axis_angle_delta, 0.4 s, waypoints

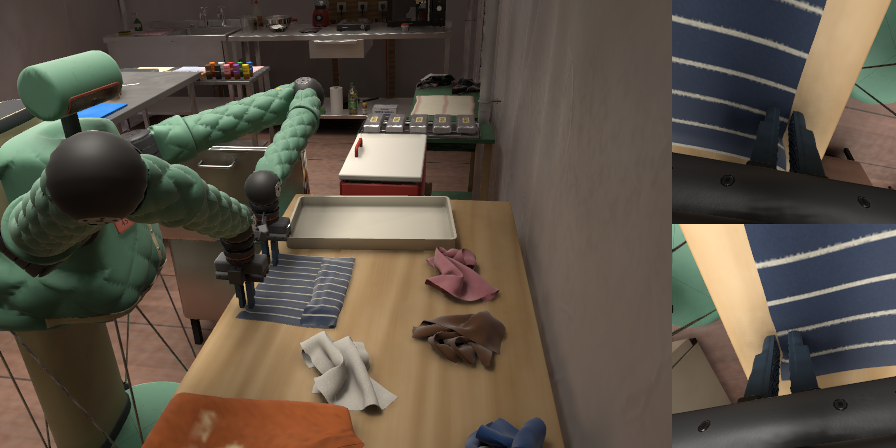R 463 -144 13, 0 0 -100, 99 -10 0, 11. L 484 43 13, 0 0 -100, -99 10 0, 11. Base. Camera 799 -1164 746, -10 88 -46, 99 9 -4

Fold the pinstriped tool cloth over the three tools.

right position: 0.4 0.0 -0.2; rotation: 0.33 0.94 -0.11 0.1; gripper: 0.7
left position: 0.4 0.0 -0.2; rotation: 0.65 0.76 -0.10 0.4; gripper: 0.0
base: 0.0 0.0 0.0
